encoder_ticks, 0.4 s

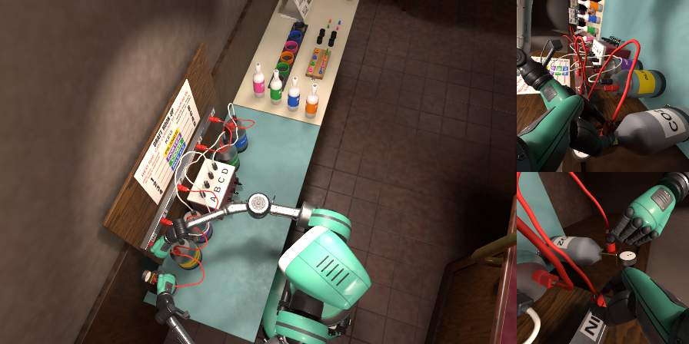R joints 99 1 -95 41 98 -43 -69, 716 71 339, 69 -12 -71, 0 99 -17, 8, tips 22 31 124, 16 63 126, 6 45 63, -10 43 56, -22 41 51. L joints 81 54 -72 85 104 -46 -85, 640 199 320, 68 -2 -73, 2 100 0, 9, tips 20 -29 124, 16 -62 125, 7 -45 63, -10 -43 56, -22 -42 51. Torso joints 295. Base. Camera 107 279 1857, 17 -41 -89, -95 -32 -4
3176,2058,973,2518,3166,1561,1259,8,22,31,124,16,63,126,6,45,63,-10,43,56,-22,41,51,2970,2663,1229,3018,3229,1524,1085,9,20,-29,124,16,-62,125,7,-45,63,-10,-43,56,-22,-42,51,295,0,0,2048

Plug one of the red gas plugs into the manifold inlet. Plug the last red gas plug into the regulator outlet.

3216,2075,964,2575,3137,1544,1342,25,18,18,124,15,76,126,6,44,67,-10,41,60,-22,40,55,2995,2688,1233,3066,3203,1514,1151,26,16,-17,124,15,-75,125,7,-45,68,-10,-41,60,-22,-41,53,294,0,0,2048
